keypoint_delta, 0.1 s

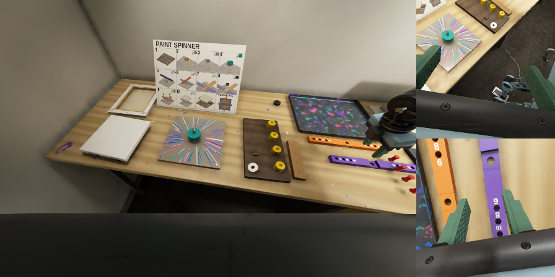R 579 417 272, 33 94 -3, -7 0 -100, 43. L -267 80 121, 75 58 31, 38 -1 -92, 110. Base. Head 0 53. Camera 506, 0 80 60, 100 0 0

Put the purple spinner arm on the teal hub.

R517512499503500495496500496 L500500500 B500500500
